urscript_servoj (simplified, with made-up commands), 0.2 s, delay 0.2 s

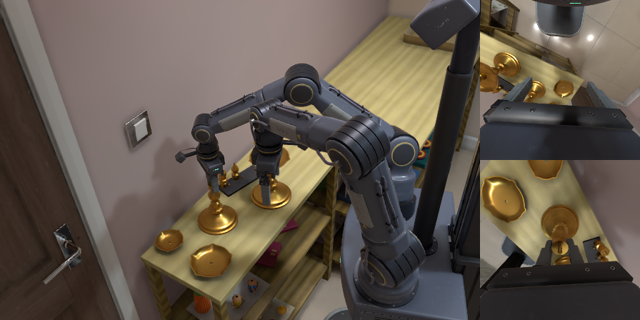R joints -23 57 -24 65 0 64 150, 600 -120 939, 0 0 -100, 63 -77 0, 30. L joints -39 22 -1 98 -16 74 44, 376 25 1100, 0 0 -100, 0 100 0, 110. Torso joints 540. Base. Camera 157 971 1970, 24 -74 -62, -97 -24 -7
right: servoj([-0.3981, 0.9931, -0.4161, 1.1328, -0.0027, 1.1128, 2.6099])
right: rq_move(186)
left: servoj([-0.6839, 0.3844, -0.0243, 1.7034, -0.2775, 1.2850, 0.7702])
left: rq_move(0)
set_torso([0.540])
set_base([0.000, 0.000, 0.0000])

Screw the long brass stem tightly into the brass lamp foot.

right: servoj([-0.4393, 1.0118, -0.5033, 1.1301, 0.0825, 1.1175, 2.9516])
right: rq_move(158)
